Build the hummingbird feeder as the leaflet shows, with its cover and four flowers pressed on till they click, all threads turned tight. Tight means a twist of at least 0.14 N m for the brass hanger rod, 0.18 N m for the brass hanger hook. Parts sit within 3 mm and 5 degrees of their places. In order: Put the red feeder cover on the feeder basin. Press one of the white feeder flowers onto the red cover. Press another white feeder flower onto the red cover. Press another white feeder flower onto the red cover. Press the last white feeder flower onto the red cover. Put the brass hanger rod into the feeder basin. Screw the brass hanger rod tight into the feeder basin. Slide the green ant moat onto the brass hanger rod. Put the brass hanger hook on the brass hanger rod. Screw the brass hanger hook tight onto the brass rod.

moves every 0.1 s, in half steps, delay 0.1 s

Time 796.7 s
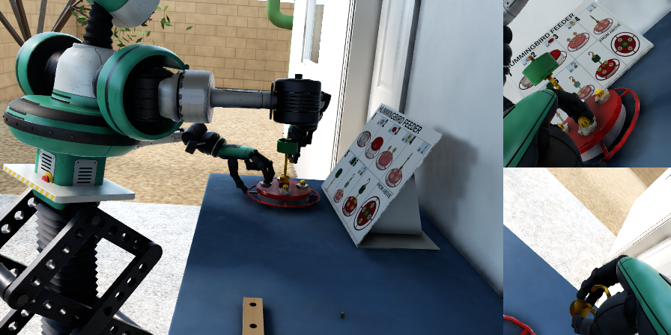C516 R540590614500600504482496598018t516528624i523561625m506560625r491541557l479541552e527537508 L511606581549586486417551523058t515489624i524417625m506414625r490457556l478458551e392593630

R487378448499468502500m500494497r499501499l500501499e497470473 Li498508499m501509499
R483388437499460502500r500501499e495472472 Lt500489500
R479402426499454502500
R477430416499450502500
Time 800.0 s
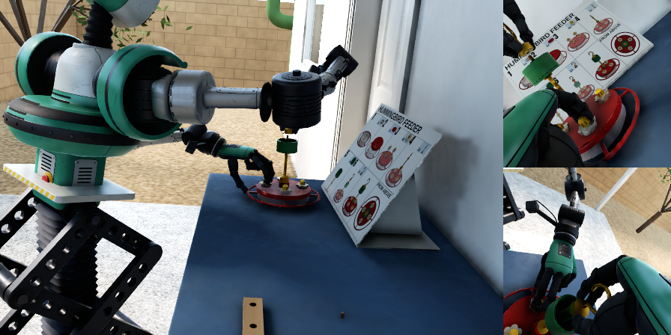C516 R531564580494599508419490558017t516529624i524561625m506560625r490542556l478542551e524534491 L511606581549586486417551523058t515489624i524417625m506414625r490457556l478458551e392593630

hold
hold
Lt501489500
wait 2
Lt501489499
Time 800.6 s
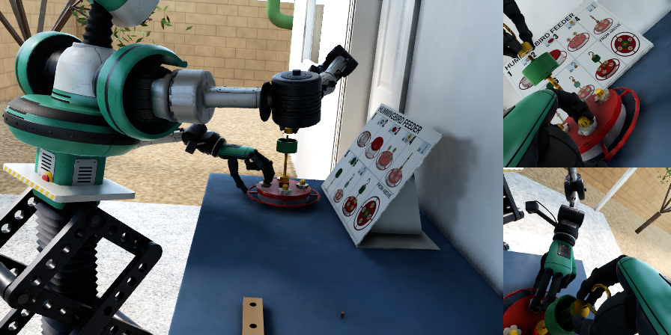C516 R531564580494599508419490558017t515528624i523561625m506560625r490543556l478542551e524533490 L511606581549586486417551523058t515489624i524417625m506414625r490457556l478458551e392593630

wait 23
Li497508500
hold
hold
R502502501
R500504503
R500506503
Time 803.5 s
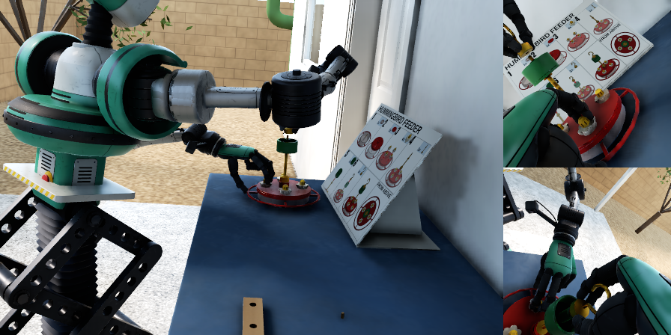C516 R531564580494599508419490558017t515528624i523561625m506560625r490543556l478542551e524534490 L511606581549586486417551523058t515489624i523417625m506414625r490457556l478458551e392593630

R499508502 Lt500489499
R500508500t502513497i499492498
R503508500
R503508500 Lt501489500
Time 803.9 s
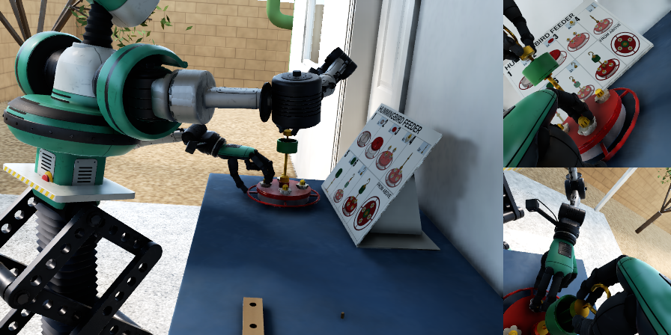C516 R531566580494599508419490558017t515528624i524561625m506560625r490543556l478542551e524534490 L511606581549586486417551523058t515489624i523417625m506414625r490457556l478458551e392593630

R500508500
R500508500
R502506501
R502500501 L502500501m502509499
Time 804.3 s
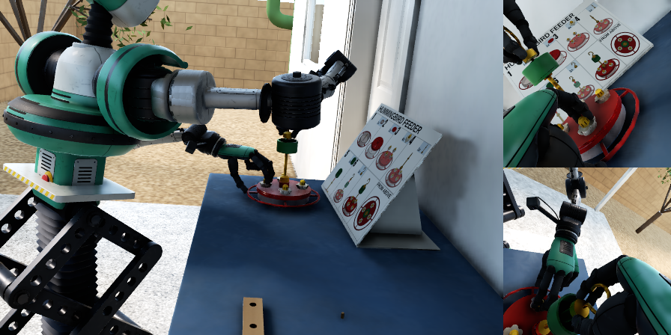C516 R531567580494599508419490558017t516528624i524561626m506560625r490543556l478542551e524534490 L511606581549586486417551523058t515489624i523417625m506414625r490457556l478458551e392593630

hold
Li498508499
L500502500m502508499
hold
hold
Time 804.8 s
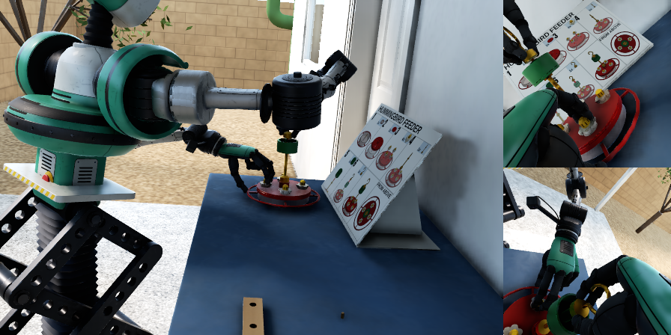C516 R531567580493599508419490558017t516528624i524561626m506560625r490543556l478542551e524534490 L511606581549586487417550523058t515489624i524418625m506414625r490457556l478458551e392593630

hold
R501500498500516500500t501515496i498491497 L500510500t501486499i498508500m501509499
R501500498498536499500t501519494i498489496m500492497 L500516500t501481498i498511499m501511498
R501500498498566499500t502520494 L500518500
R501500498500592500500 Lm501512498
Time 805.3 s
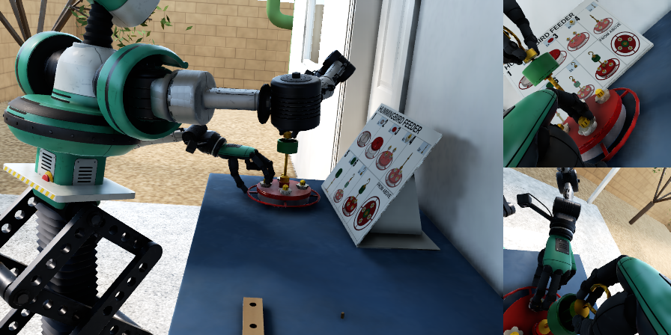C516 R531568580495600508427491568017t515528624i524561626m507560625r490543556l478542551e523535487 L511606581549586486417551523058t515489624i524417625m506414625r490457556l478458551e392593630

R503500497501602498500 Lm501513498
R501500498501602498500 Li497512499
R500500500501598498500t504518494 Lt502482498
R500502500500596500500
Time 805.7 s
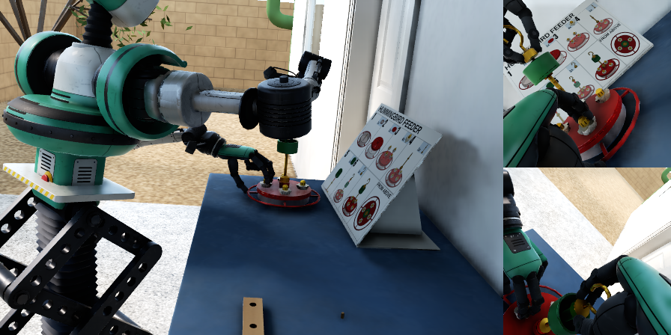C516 R531568580501600509480491597016t514529624i524560625m507560625r490543556l478542551e517535472 L511606581549586486417551523058t514488624i524417625m506414625r490457556l478458551e392593630

R501502498500598500500
R503502500500600500500e518484529
R503502500500604497500 Lt503482498
R503502500497608497500
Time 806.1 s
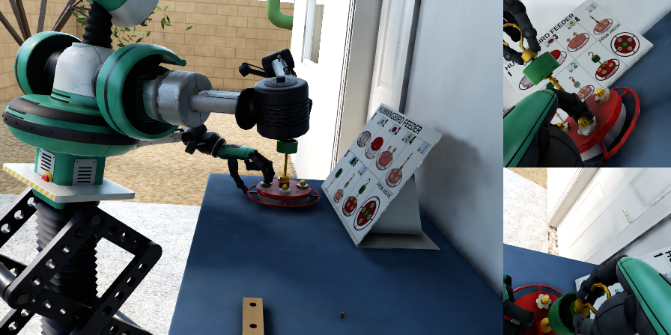C516 R531568579507600506557491582016t515529624i524561625m507560625r490543556l478542551e517534472 L511606581550586486417551523058t514488624i524417625m506414625r490457556l478458551e392593630

R502502501498610499500
R502502501498610499500
R502502501496610499500e520468626
R499504502494606500500e498428618 Le497504497
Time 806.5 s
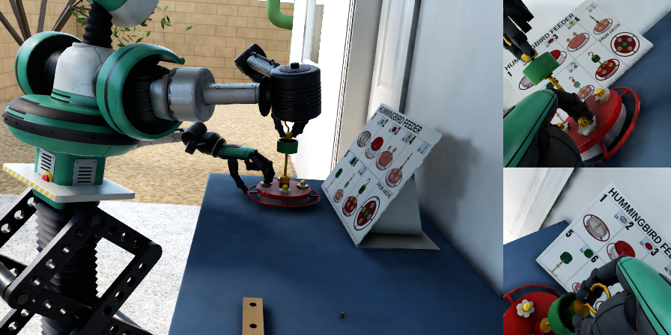C516 R531567579510599500598490516016t515529624i524561625m507560625r490543556l478542551e525530493 L511606581550586486417551523058t514488624i524417625m506413625r490457556l478458551e392593630

R499504502494606500500e475390608 Lt503482498
R501502498494608500500e459388599
R503502497496610499500e455418594
R501502498496612499500t505518495e456444584
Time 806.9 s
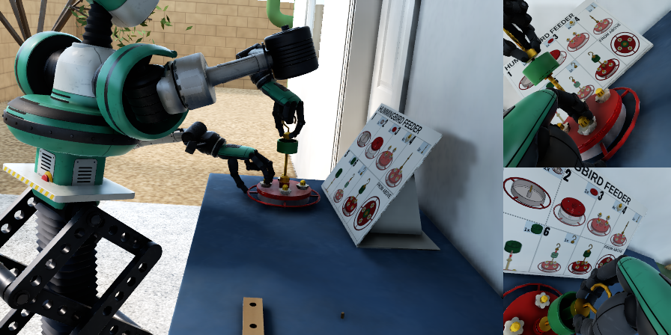C516 R531568579507600493581490442016t515529624i524561625m507560625r490543556l478542551e521511515 L511606581550586486417551523058t514488624i524417625m506413625r490457556l478458551e392593630

R502502501497604500500e461462569 Lt504483498
R502502501499584502500e472480550
R503502500499558502500e484492531
R503502500499528502500
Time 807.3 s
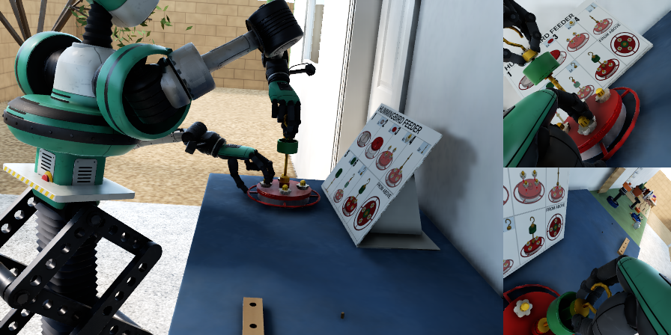C516 R530567579501599490527490404016t516529624i524561625m507559625r490543556l478542551e513502530 L511606581550586486417551523058t514488624i524417625m506413625r490457556l478458551e392593630

hold
R501502498500500500500t502518495
hold
hold
